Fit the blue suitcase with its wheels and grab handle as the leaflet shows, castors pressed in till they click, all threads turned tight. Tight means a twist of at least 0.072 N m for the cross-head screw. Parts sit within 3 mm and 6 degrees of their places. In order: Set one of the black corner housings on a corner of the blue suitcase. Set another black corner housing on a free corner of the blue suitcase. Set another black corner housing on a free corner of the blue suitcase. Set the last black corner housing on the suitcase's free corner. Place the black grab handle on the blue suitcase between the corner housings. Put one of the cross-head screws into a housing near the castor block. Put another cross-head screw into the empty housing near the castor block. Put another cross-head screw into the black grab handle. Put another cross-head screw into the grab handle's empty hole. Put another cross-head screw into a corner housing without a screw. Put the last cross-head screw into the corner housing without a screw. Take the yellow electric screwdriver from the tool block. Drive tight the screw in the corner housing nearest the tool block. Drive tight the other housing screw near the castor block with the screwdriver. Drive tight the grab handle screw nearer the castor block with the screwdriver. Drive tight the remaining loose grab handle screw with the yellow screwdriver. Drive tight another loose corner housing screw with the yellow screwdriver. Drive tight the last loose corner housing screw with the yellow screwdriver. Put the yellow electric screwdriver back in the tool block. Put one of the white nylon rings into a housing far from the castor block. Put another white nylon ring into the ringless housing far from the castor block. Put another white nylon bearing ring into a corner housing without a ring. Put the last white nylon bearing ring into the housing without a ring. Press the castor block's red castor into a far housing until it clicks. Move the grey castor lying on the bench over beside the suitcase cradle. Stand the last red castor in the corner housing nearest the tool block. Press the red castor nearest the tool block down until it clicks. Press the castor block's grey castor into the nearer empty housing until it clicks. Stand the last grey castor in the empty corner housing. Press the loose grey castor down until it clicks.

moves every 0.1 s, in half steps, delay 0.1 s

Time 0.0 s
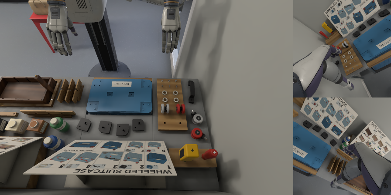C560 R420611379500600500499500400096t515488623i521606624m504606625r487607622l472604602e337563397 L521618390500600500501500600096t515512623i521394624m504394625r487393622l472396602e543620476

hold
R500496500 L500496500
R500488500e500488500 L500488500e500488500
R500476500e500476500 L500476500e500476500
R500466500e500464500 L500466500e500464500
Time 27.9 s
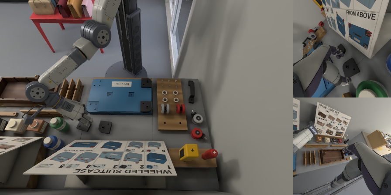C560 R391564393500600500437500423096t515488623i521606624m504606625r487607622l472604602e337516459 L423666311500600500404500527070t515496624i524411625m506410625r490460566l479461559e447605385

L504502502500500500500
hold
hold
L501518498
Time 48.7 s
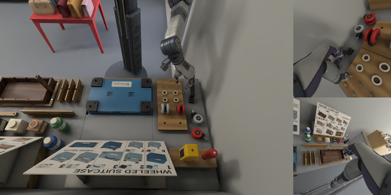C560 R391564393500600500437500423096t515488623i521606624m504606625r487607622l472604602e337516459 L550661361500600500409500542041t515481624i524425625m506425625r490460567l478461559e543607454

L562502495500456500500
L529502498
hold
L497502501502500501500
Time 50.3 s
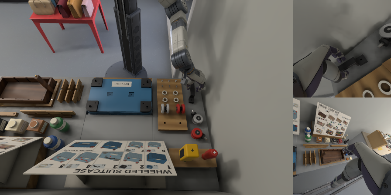C560 R391564393500600500437500423096t515488623i521606624m504606625r487607622l472604602e337516459 L564671360501600500401501512033t515476624i524428625m506428625r490460566l479461559e539612446

L501500498l500500501
hold
hold
Lt500496500i500504500m500504500
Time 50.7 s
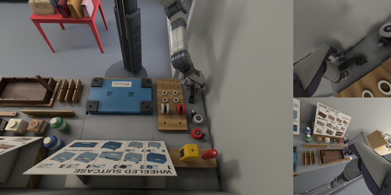C560 R391564393500600500437500423096t515488623i521606624m504606625r487607622l472604602e337516459 L564671359501600500401501512034t515477624i524429625m506428625r490460566l479461560e539613446

hold
Lt500496500i500504500m500504500
Lt500496500i500504500m500504500
Li500504500m500504500
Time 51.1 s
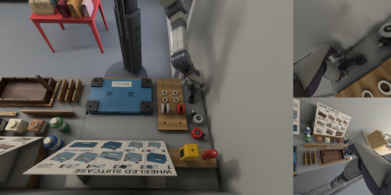C560 R391564393500600500437500423096t515488623i521606624m504606625r487607622l472604602e337516459 L564671359501600500401501512026t515474624i524433625m506432625r490460566l479461560e539613446

Lt500496500i500504500m500504500
Lt500496500i500505500m500504500
Lt500499500i500505500m500504500
Li500501500m501500500
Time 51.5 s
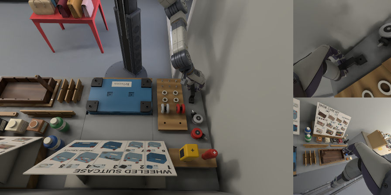C560 R391564393500600500437500423096t515488623i521606624m504606625r487607622l472604602e337516459 L564671359501600500401501512020t515471625i524437626m506437625r490460566l479461560e539613446

Lt500494498i499502499m500501499r500500499l500500499
Lt501488497i499503498m500502498r500500497l501500497
Lt501488497i499504498m499504498
Li499506498m500505498r500500497
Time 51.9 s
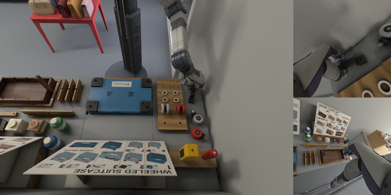C560 R391564393500600500437500423096t515488623i521606624m504606625r487607622l472604602e337516459 L564671359501600500401501512019t515470624i523437625m506437625r490460565l479461559e539613446

Lr500500497l501500497
Lr500500497
Lr500500497
Lr500500497l500500498
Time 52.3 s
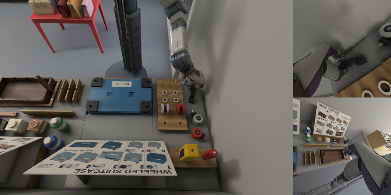C560 R391564393500600500437500423096t515488623i521606624m504606625r487607622l472604602e337516459 L564671359501600500401501512018t515470624i523437625m507437625r490460561l479461555e539613446

L500496500
L500480500r500499497l500499498
L494462499500504500500
L464450497501518503500
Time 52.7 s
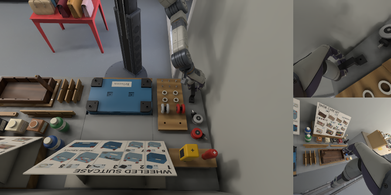C560 R391564393500600500437500423096t515488623i521606624m504606625r487607622l472604602e337516459 L564668359501600500401501512018t515470624i523437625m507437625r491460558l479460553e539612446

L426450494502534505500
L396456492501548507500r499499499l500499499e516482518
L382466489503554508500e517482510
L373478488503556508500e512488497
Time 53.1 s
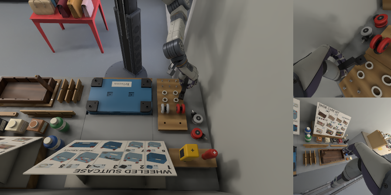C560 R391564393500600500437500423096t515488623i521606624m504606625r487607622l472604602e337516459 L548659358498600501407497537018t515470624i523437625m507437625r490459557l479459552e542610449

L368490485503556508500e507494485
L370498486505554509500i500505499r500498499l500499499e505498474
L370500486506554507500e504500462
L367500487506554507500e501502450
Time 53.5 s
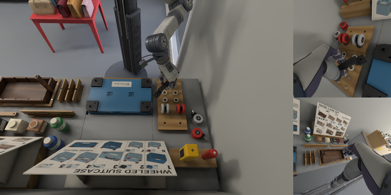C560 R391564393500600500437500423096t515488623i521606624m504606625r487607622l472604602e337516459 L521657356494600506429491570018t515470624i524437625m507437625r490458556l478458551e543608447

L367500487506554507500e496502441
L366500485506554505500e492504430
L366500485506554505500
L370500486506554505500
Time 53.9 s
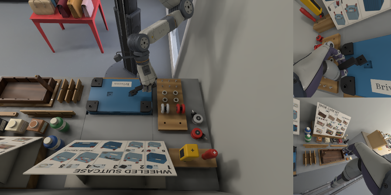C560 R391564393500600500437500423096t515488623i521606624m504606625r487607622l472604602e337516459 L493657353494599512461486591018t515470624i524437625m507437625r490457556l478458550e543609434

L373504488509552504500
L395514489507546503500
L423524491505536503500
L456522495504522502500
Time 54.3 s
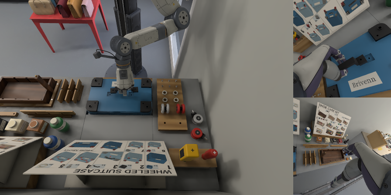C560 R391564393500600500437500423096t515488623i521606624m504606625r487607622l472604602e337516459 L470659352498598519494481598018t515470624i524437625m507437625r490457556l478458550e537611419

L482510496
L496502498499502502500
L500500500t502490497
hold
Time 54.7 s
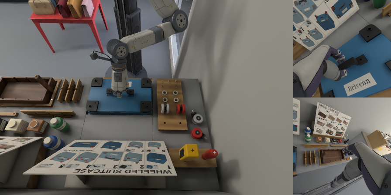C560 R391564393500600500437500423096t515488623i521606624m504606625r487607622l472604602e337516459 L466661351499598520501480598018t515470624i524437625m507437625r490457556l478458550e534612415

hold
L499510497500498500500
L497518497500496500500
L499518497
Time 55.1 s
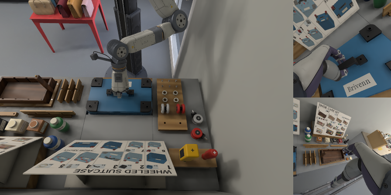C560 R391564393500600500437500423096t515488623i521606624m504606625r487607622l472604602e337516459 L465662351498598520501480598018t516470624i524437625m507437625r490457556l478458550e534612416

L501514498
L500510500
L500508500
L500504496
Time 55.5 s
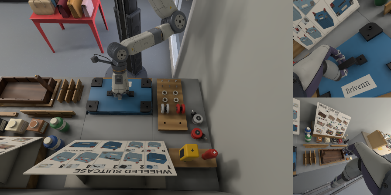C560 R391564393500600500437500423096t515488623i521606624m504606625r487607622l472604602e337516459 L465665351498598520500480598018t516470624i524437625m507437625r490457556l478458550e533613416

L501502494496500498500
L500502500483500499500
L499504513468500498500
L499504517468500498500
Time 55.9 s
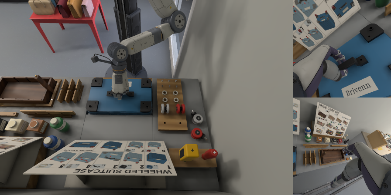C560 R391564393500600500437500423096t515488623i521606624m504606625r487607622l472604602e337516459 L465665350499599516500484599018t516470624i524438625m507437625r490457556l478458550e533614417

L500504513478500499500e507504532
L500504504e505500513
Le501500503
L500502500498500499500
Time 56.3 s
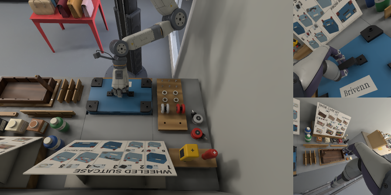C560 R391564393500600500437500423096t515488623i521606624m504606625r487607622l472604602e337516459 L465666352499600499500501600018t516470624i524438625m507437624r490457556l478458550e534615424

hold
L499502502
hold
Lt501494499i499503499m500502500
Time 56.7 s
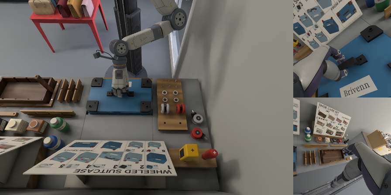C560 R391564393500600500437500423096t515488623i521606624m504606625r487607622l472604602e337516459 L465666352500600499500501600018t516470624i524438625m507437624r490457556l478458550e534615425

Lt500501500i500501500m500501500
Lt500502500i500498500m500498500
Lt500504500i500496500m500496500
Lt500510500i500487500m500488500r500501502l500501501
Lt500510500r500500504l501502505
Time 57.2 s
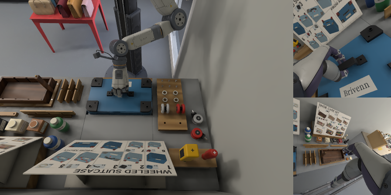C560 R391564393500600500437500423096t515488623i521606624m504606625r487607622l472604602e337516459 L465666352500600499500501600022t515473624i524436625m507436625r490457556l478458550e534615425

Lt500507500i500492500r500501504l500502504
Lr500503504l501502504
Lr500502505l500501504
hold
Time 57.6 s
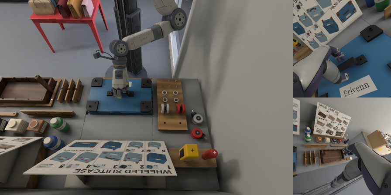C560 R391564393500600500437500423096t515488623i521606624m504606625r487607622l472604602e337516459 L465666352500600499500501600042t515482624i524425625m507425625r490458560l478460555e534615425

Lr500500504l500500503
hold
Ll501500502
Lr500500501
hold
L500498500t500495500i500506500m500505500
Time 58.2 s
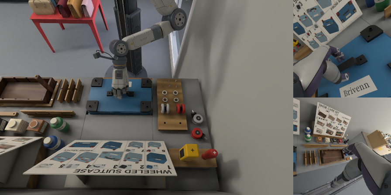C560 R391564393500600500437500423096t515488623i521606624m504606625r487607622l472604602e337516459 L465666352500600499500501600042t515482624i524425625m507425625r490460566l479461560e534615425

L500486500t500488500i500511500m500511500
L505474503500498500500
L531466514502492496500t500496500i499502500m500501500r500500499l500500499
L563466527502486492500t500499500i500502500m500503500r500501500l500500499
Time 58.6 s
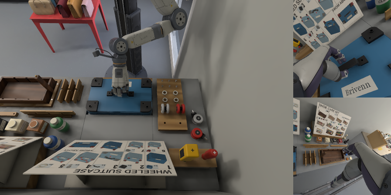C560 R391564393500600500437500423096t515488623i521606624m504606625r487607622l472604602e337516459 L466663352500600499499501600024t515473624i524434626m507434625r490460566l479461560e535614425

L588474538502482490500t500499500i500502500m500501500r500500499e550462545
L603488545502480490500t500493498i500506499m499505499r500500498l500500499e552454559
L608496548502478490500t500499500i500502500m499500500r500499500l500500501e550452569
L610500548501478489500t500494499i499503499m500503499r500500499l500500499e543452575
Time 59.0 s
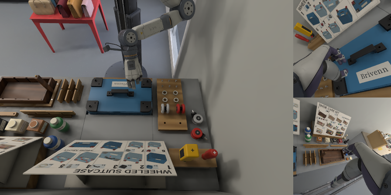C560 R391564393500600500437500423096t515488623i521606624m504606625r487607622l472604602e337516459 L485658360506600501485500599017t516469623i524438625m506436625r490460565l479461559e544607433

L606502547503480488500t500502500i500499500m500500501r500500501l500500501
L608504548503480488500t500495499i500502499m500503499r500500499l500500499
L605516544503478488500t499503501i500498501m500499501r500500501l500500501
L598528541503478488500e498484572
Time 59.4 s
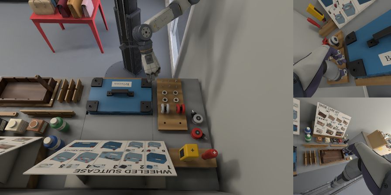C560 R391564393500600500437500423096t515488623i521606624m504606625r487607622l472604602e337516459 L507658370513599504471500596014t515467623i524439625m506438624r490460565l478461559e551598449

L577540533504482491500i500498501e480508561
L553542524503486493500
L525530512503492495500
L511514505
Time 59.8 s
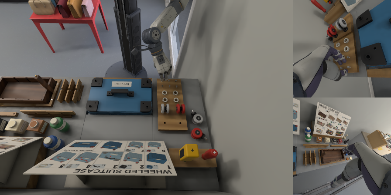C560 R391564393500600500437500423096t515488623i521606624m504606625r487607622l472604602e337516459 L522666376518598508460500591018t515470624i523437626m506437625r490460566l478461560e549597462

L503504499
hold
hold
hold
L498512499500498500500
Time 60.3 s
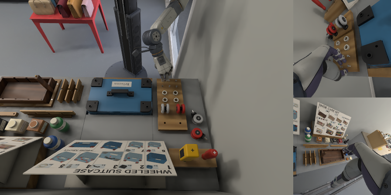C560 R391564393500600500437500423096t515488623i521606624m504606625r487607622l472604602e337516459 L523667376519598509459500591018t515470624i523437626m506437625r490460566l478461560e549598462

L499524497
L499530497
L499526497
L500516500
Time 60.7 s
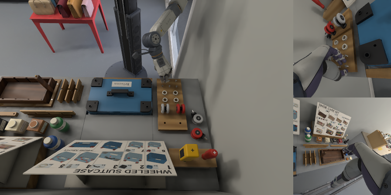C560 R391564393500600500437500423096t515488623i521606624m504606625r487607622l472604602e337516459 L523671376519598509458500591018t515470624i523437626m506437625r490460566l478461560e547600462

hold
hold
Lt500495500i500506500m500505500
hold
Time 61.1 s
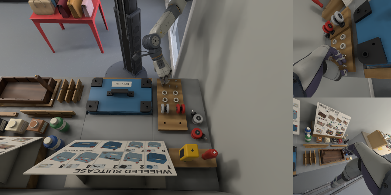C560 R391564393500600500437500423096t515488623i521606624m504606625r487607622l472604602e337516459 L523673376519598509458500591019t515470624i524437626m506437625r490460566l478461560e547601462

Lt500495500i500506500m500505500
Lt500496500i500507500m500505500
Lt500496500i500506500m500505500
Lt500496500i500507499m500505500
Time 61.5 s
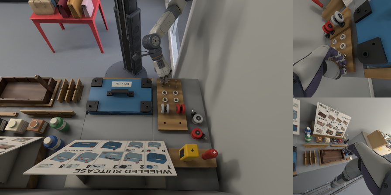C560 R391564393500600500437500423096t515488623i521606624m504606625r487607622l472604602e337516459 L523673376519598509458500591008t515465624i524442626m506442625r490460566l478461560e547601462

Lt500496500m500506500
Lt500498499i500502499m500501499l501500499
Lr500500499
Lr500500498l501500498
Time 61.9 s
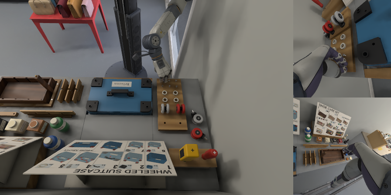C560 R391564393500600500437500423096t515488623i521606624m504606625r487607622l472604602e337516459 L523673376519598509458500591001t515463625i524448626m506446626r490460566l478461559e547601462

hold
hold
L500486500
L495472497
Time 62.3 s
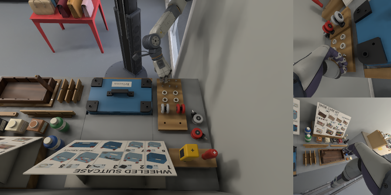C560 R391564393500600500437500423096t515488623i521606624m504606625r487607622l472604602e337516459 L523673376519598509458500591002t515463624i524448625m506445625r490460564l479461558e547601462

L474452484497504505500e511490485
L447444467496508509500e509500467
L420454450495510511500e496524443
L402472441497510512500e479546426
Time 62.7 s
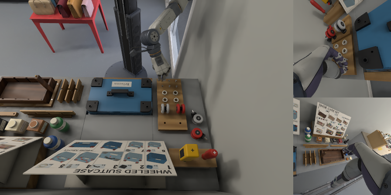C560 R391564393500600500437500423096t515488623i521606624m504606625r487607622l472604602e337516459 L517664373516598507461500592002t515463624i524448625m506445625r490460564l479461558e548600459

L406482441497508512500e472548428
L424488454496506509500e472538441
L458494476497504505500
L486498491
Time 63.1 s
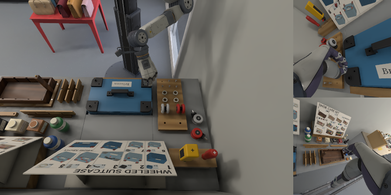C560 R391564393500600500437500423096t515488623i521606624m504606625r487607622l472604602e337516459 L499660362509600503466500594002t515463624i524448625m506445625r490460564l479461558e543608445

L500500500
hold
hold
L499508517
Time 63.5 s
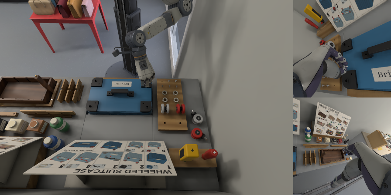C560 R391564393500600500437500423096t515488623i521606624m504606625r487607622l472604602e337516459 L497660361508600503467500594002t515463624i524448625m506445625r490460564l479461558e543609443

L497514534
L497520536
L499518522
L500514509
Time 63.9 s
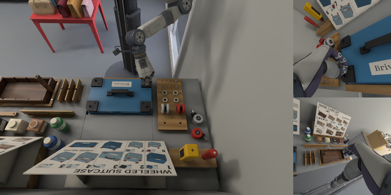C560 R391564393500600500437500423096t515488623i521606624m504606625r487607622l472604602e337516459 L496662366508600503467500594002t515463624i524448625m506445625r490460564l479461558e543609448

L499510502
hold
L500502500
hold
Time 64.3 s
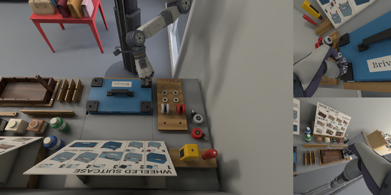C560 R391564393500600500437500423096t515488623i521606624m504606625r487607622l472604602e337516459 L496664367508600503467500594002t515463624i524448625m506445625r490460564l479461558e542609449

hold
hold
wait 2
L500502500
L500506500
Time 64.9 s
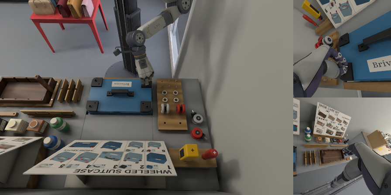C560 R391564393500600500437500423096t515488623i521606624m504606625r487607622l472604602e337516459 L496664367508600503467500594002t515463624i524448625m506445625r490460564l479461558e542609450

L500508500
hold
L500502500
hold
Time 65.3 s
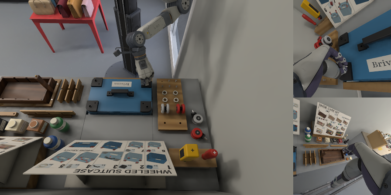C560 R391564393500600500437500423096t515488623i521606624m504606625r487607622l472604602e337516459 L496666367508600503467500594002t515463624i524448625m506445625r490460564l479461558e542610450

hold
L500502500t501499500
L501504498t500499500i500501500m500501500
Lt500502500i500498500m500498500
Lt500504500i500495500m500495500
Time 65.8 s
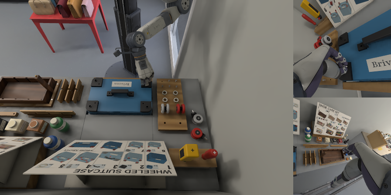C560 R391564393500600500437500423096t515488623i521606624m504606625r487607622l472604602e337516459 L496666367508600503467500594002t515463624i524448626m506445625r490460564l479461558e542610450

Lt500505500i500495500m500494500
Lt500503500i500492500
Lt500501500r500500501l500500501
L500496500t500502500i500494500m500497500r500500502
